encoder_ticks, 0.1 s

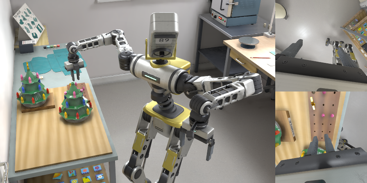R joints 83 129 -89 106 -87 84 83, 136 -596 953, 0 1 -100, -96 29 0, 21. L joints -3 116 10 101 116 -91 14, 359 435 1106, 0 0 -100, 0 -100 0, 110. Torso joints 414. Base. Camera 1221 917 1942, -64 -58 -51, -67 74 0
2991,3513,1033,3252,1061,3009,2997,21,2018,3363,2161,3200,3373,1008,2212,110,414,0,0,2048

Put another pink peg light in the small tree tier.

2997,3514,950,3176,1050,2936,2917,21,2018,3364,2161,3200,3373,1008,2212,110,414,0,0,2048
